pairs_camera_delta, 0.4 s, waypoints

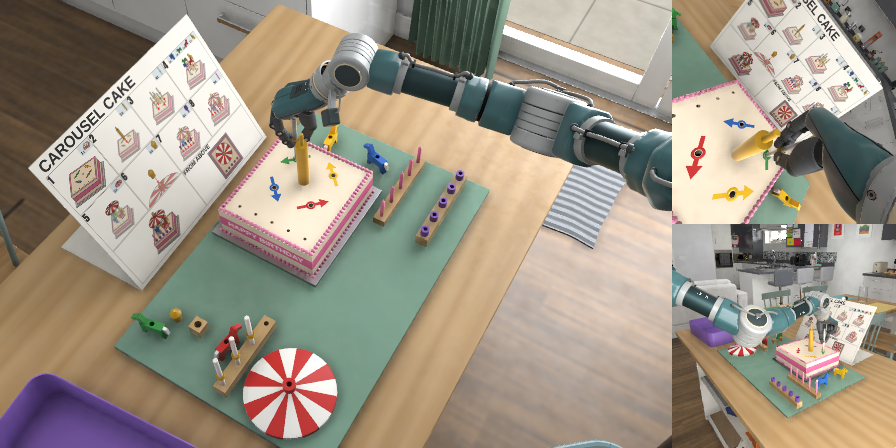R -75 -156 1321, 1 55 83, -98 -15 11, 5, tips 15 36 124, 23 54 125, 7 58 125, -10 43 56, -22 42 51. Base. Camera 1143, 0 -57 -82

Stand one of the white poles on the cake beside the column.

position x=+0 y=+4 z=+6 grip=-5 thumb thumb_x=+0 thumb_y=+7 thumb_z=-2 index index_x=+0 index_y=-2 index_z=+0 middle middle_x=-1 middle_y=-5 middle_z=-2 ring ring_x=+0 ring_y=+0 ring_z=+0 little little_x=+0 little_y=+0 little_z=+0 | base forward=+0 left=+0 turn_left=+0.0
